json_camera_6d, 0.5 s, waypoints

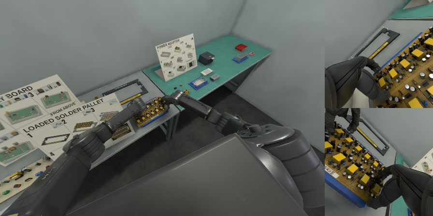R 22 -22 816, -1 56 83, -58 -68 45, 59, tips 13 4 105, 20 75 105, 5 75 105, -9 34 55, -18 33 50. L -170 16 777, 1 57 82, 58 66 -47, 58, tips 12 -4 104, 20 -75 106, 5 -75 105, -8 -34 56, -18 -33 50. Base. Camera 1499, 0 -57 -82
{"right": {"position": [0.022, -0.022, 0.816], "rotation": [-0.814, 0.476, -0.332, -0.580, -0.677, 0.453], "gripper": 0.059, "thumb": [0.013, 0.004, 0.105], "index": [0.020, 0.075, 0.105], "middle": [0.005, 0.075, 0.105], "ring": [-0.009, 0.034, 0.055], "little": [-0.018, 0.033, 0.050]}, "left": {"position": [-0.170, 0.016, 0.777], "rotation": [0.816, -0.479, 0.323, 0.578, 0.665, -0.474], "gripper": 0.058, "thumb": [0.012, -0.004, 0.104], "index": [0.020, -0.075, 0.106], "middle": [0.005, -0.075, 0.105], "ring": [-0.008, -0.034, 0.056], "little": [-0.018, -0.033, 0.050]}, "base": [0.000, 0.000, 0.000]}

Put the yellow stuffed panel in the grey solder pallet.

{"right": {"position": [0.021, -0.022, 0.820], "rotation": [-0.815, 0.475, -0.332, -0.580, -0.677, 0.453], "gripper": 0.049, "thumb": [0.013, 0.009, 0.105], "index": [0.019, 0.067, 0.105], "middle": [0.005, 0.074, 0.105], "ring": [-0.009, 0.034, 0.055], "little": [-0.018, 0.033, 0.050]}, "left": {"position": [-0.171, 0.024, 0.788], "rotation": [0.815, -0.477, 0.329, 0.579, 0.671, -0.463], "gripper": 0.040, "thumb": [0.013, -0.011, 0.105], "index": [0.020, -0.075, 0.106], "middle": [0.005, -0.067, 0.105], "ring": [-0.009, -0.034, 0.056], "little": [-0.017, -0.033, 0.050]}, "base": [0.000, 0.000, 0.000]}
